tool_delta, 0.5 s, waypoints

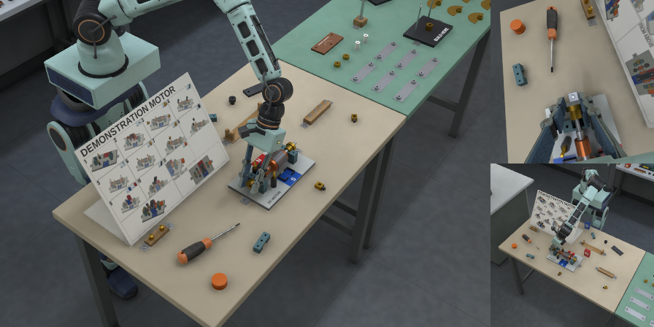R 13 1239 1165, -26 91 -33, -79 0 62, 29. Base. Camera 1301, 0 71 71, 100 0 0

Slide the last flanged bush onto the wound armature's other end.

R498500499500501500498 B500500500
